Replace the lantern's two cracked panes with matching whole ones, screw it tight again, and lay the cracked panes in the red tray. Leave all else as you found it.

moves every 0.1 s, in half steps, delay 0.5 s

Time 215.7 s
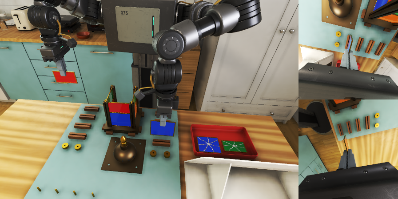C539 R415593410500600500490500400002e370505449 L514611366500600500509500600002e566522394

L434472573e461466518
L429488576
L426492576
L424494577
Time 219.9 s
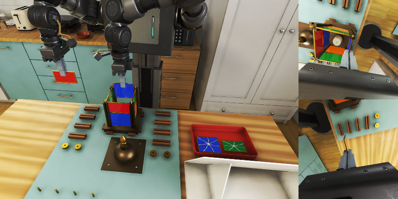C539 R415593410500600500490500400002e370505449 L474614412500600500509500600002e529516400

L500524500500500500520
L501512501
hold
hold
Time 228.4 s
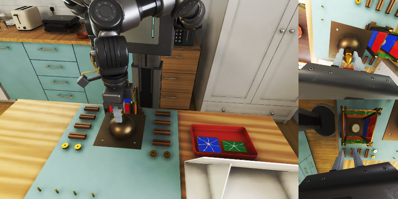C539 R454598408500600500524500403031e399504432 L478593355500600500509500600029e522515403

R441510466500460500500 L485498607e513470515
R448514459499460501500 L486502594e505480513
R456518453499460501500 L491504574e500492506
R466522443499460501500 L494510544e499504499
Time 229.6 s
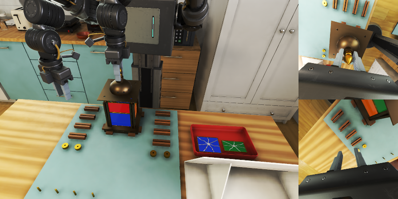C539 R420606383500600501590500456036e389514430 L473590399500600500510500600029e533503406

R499584460499488499500e523578470
R499592472e522576474
R499590483e516576480
R501570493e505562489
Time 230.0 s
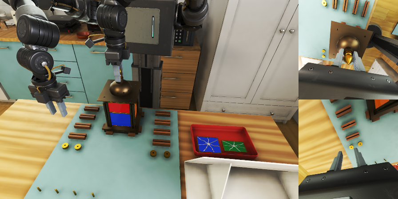C539 R419616370500600501598500482036e395526422 L473590399500600500510500600029e533503406

R501546499e503542494
R501524501e499518499
R500514503499500501500e499512499
hold
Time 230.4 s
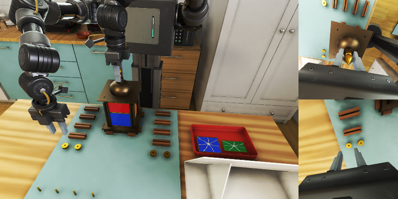C539 R418633362501600501600500491036e400542417 L473590399500600500510500600029e533503406

R501502501
hold
hold
R500498500
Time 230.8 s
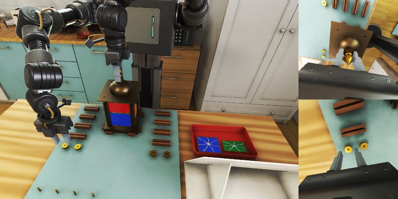C539 R418642361500600500600500491036e400548416 L473591399500600500510500600029e533503406

hold
hold
hold
L500500500
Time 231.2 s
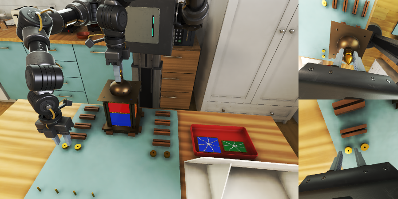C539 R418643362500600500600500491036e400548416 L473591399500600500510500600029e533503405

L500504500
L501506501
L501506501
L501506501
L501508501
L500508500
L500508500
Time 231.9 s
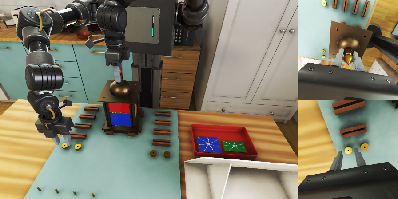C539 R418643361500600500600500491036e400548416 L473591399500600500510500600029e533504405

hold
L501502501
hold
hold
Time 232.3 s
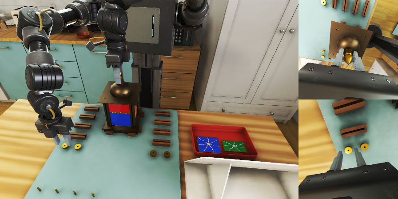C539 R418643361500600500600500491036e400548416 L473593399500600500510500600029e533505404

hold
R501508501
R501518501 L500502500500500500517
R501524501
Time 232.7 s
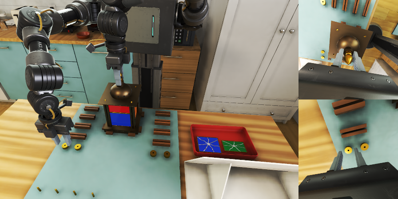C539 R418643361500600500600500491036e400548416 L473595399500600500510500600029e533506404

R501520501
R500512503
hold
R500500500
R500500500500500500464
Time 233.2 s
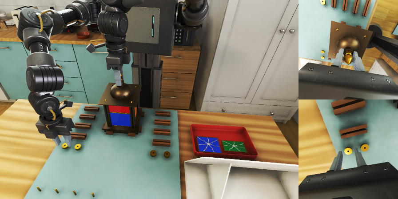C539 R418645362500600500600500490036e400550415 L473595399500600500510500600031e533506404

hold
hold
hold
hold
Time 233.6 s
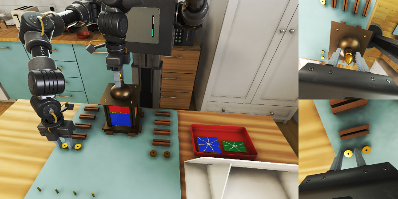C539 R418647362500600500600500490036e400551415 L473595399500600500510500600046e533506404

hold
hold
hold
hold
hold
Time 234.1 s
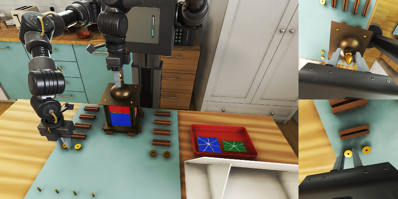C539 R418648362500600500600500490024e400551415 L473595399500600500510500600046e533506404

R500482500 L501484501
R500460500 L504468501
R501432501 L517450499
R503412503 L537446499
R507406510 L571462495e571472509
R513414518500498500500 L599484491e595484501
R515436519500488500500 L613502485e605498497
R513458515503476500500 L611510481500500500496e603506496
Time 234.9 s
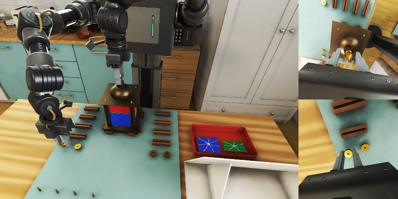C539 R418640362500600500600500491024e399546416 L474589398500600500510500600046e535503405

R510476515503468500500 L607522477e597516496
R510480515500464500500 L600532470501500499492e586522496
R512482517500462500500 L591542468
R513482518500460500500 L580544468
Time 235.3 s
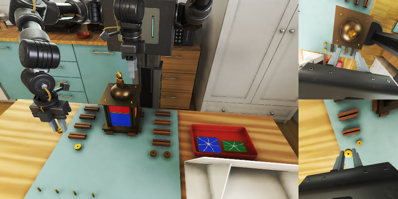C539 R421622365500600499600500496024e396534419 L495585396499600500510500600046e553499406

R513484521501460499500 L560536474
R515484522501462499500e498472511 L542524482
R516486524500462500500 L520512491
R515486525500462500500 L504504498499500499503
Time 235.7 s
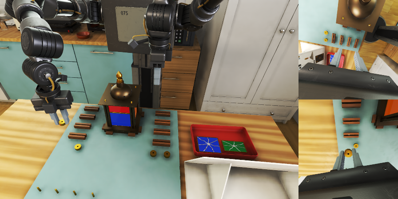C539 R423618368500600500598500519024e396529421 L514591391500600501510499600038e572504405

R515486525500460500500
R516486526500460500500
R518488525500462500500
R519488523501462499500 L500498500499500501503
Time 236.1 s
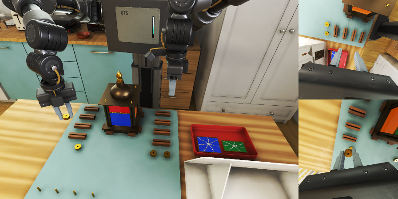C539 R426615372500600500589500546024e396523423 L523597386500600501510499600038e580508404

R518488525501460499500 L500498500499500501495
R518486525500462500500 L500500500500500500500
R518486525500462500500
R518488525500462500500
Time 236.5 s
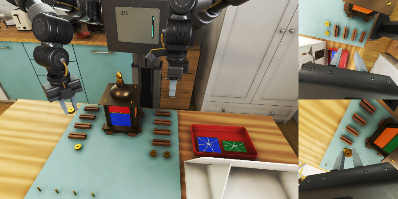C539 R429612377499600500572501569024e395519425 L523597386500600500510500600041e579508404

R518488525501462499500
R518486525501462499500
R518486525500460500500
R518486525500462500500
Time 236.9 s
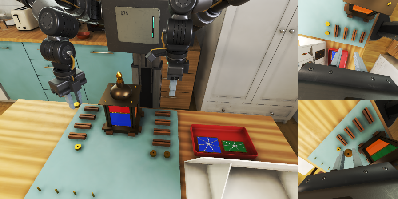C539 R433610383500600500550500587024e396515426 L523597386500600500510500600036e579508404

R516488526500462500500
R518488525500462500500e510476510
R518488525500460500500
R518488525501460501500
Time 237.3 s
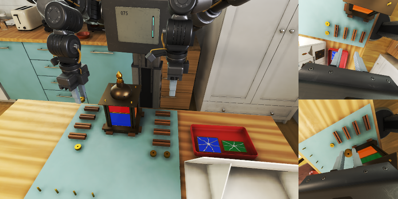C539 R437607388500600500523500597024e396511428 L523597386500600500510500600036e579508404

R518486525500462500500
R518486525501462499500
R515488525501462499500
R516488524500462500500
